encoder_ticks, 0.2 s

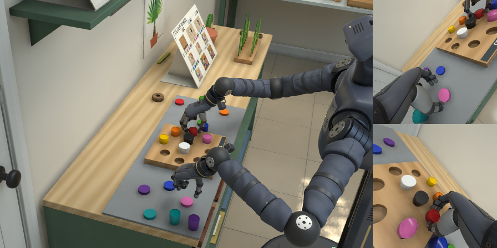R joints 54 21 -54 93 35 -79 34, 606 -48 55, 0 0 -100, 94 34 0, 32, tips 15 23 125, 24 70 125, 5 71 125, -10 41 60, -21 40 54. L joints 33 64 -32 111 63 -64 14, 526 317 69, 0 0 -100, -94 35 0, 50, tips 15 -14 125, 24 -79 125, 6 -79 126, -10 -40 66, -22 -39 59. Torso joints 631. Base. Camera 277 1460 1111, 19 -81 -55, -96 -27 7
2664,2292,1433,3111,2449,1151,2434,32,15,23,125,24,70,125,5,71,125,-10,41,60,-21,40,54,2418,2781,1688,3311,2763,1314,2205,50,15,-14,125,24,-79,125,6,-79,126,-10,-40,66,-22,-39,59,631,0,0,2048

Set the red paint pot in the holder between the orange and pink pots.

2674,2291,1438,3115,2457,1138,2433,39,15,19,125,24,74,125,5,75,125,-10,41,60,-20,40,54,2418,2781,1688,3311,2764,1314,2205,50,15,-15,125,24,-79,125,6,-79,126,-10,-40,66,-21,-38,60,631,0,0,2048
